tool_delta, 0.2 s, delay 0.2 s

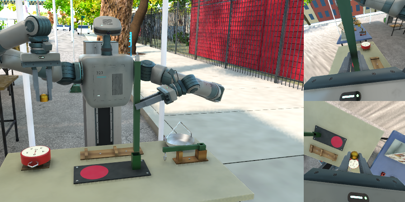R -399 263 1008, 0 100 0, -87 0 -50, 31. L -55 331 1168, -91 34 -25, -26 1 97, 25. Base. Camera 641, 1 26 97, 100 -2 0

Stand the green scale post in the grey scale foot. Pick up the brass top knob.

R500500500500500500469 L493500502499500499475 B500500500
